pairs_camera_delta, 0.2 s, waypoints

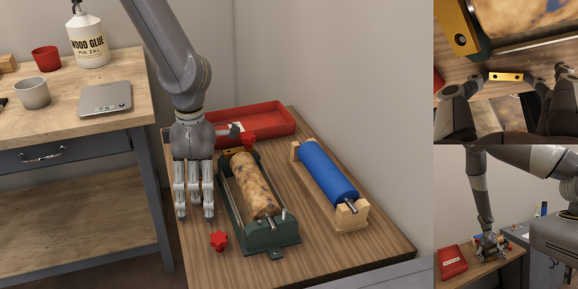R -43 91 806, 7 82 57, -3 57 -82, 75, tips 0 -49 176, 30 105 172, 0 49 178, -30 95 177. Base. Camera 564, -7 -81 -58

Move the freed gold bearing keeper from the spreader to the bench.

position x=-1 y=-8 z=-6 grip=+22 thumb thumb_x=+0 thumb_y=-14 thumb_z=+0 index index_x=+0 index_y=+14 index_z=-10 middle middle_x=+0 middle_y=+9 middle_z=+0 ring ring_x=+0 ring_y=+20 ring_z=-12 | base forward=+0 left=+0 turn_left=+0.0
